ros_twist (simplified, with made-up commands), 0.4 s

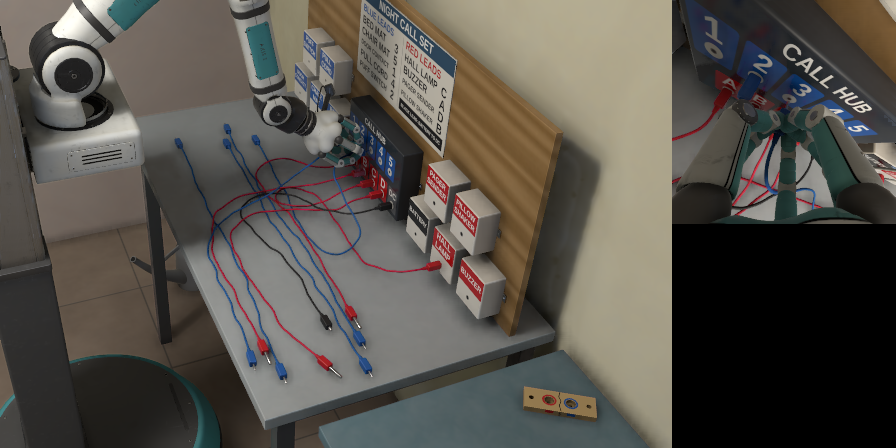R 667 8 136, 80 -2 -60, -20 -95 -25, 6, tips 0 -10 141, 5 -2 139, 6 8 141, -3 13 143, -12 -10 143. Base. Camera -97 -1507 1201, 35 72 -60, 92 -40 5

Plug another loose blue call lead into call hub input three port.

twist: {linear: {x: 0.017, y: 0.000, z: -0.001}, angular: {x: 0.00, y: 0.00, z: 0.00}}
gripper: {position: 0.015}
thumb: {thumb_x: 0.000, thumb_y: 0.000, thumb_z: 0.000}
index: {index_x: 0.000, index_y: 0.000, index_z: 0.000}
middle: {middle_x: 0.000, middle_y: 0.000, middle_z: 0.000}
ring: {ring_x: 0.000, ring_y: 0.000, ring_z: 0.000}
little: {little_x: 0.000, little_y: 0.000, little_z: 0.000}
cmd_vel: {linear: {x: 0.000, y: 0.000}, angular: {z: 0.000}}
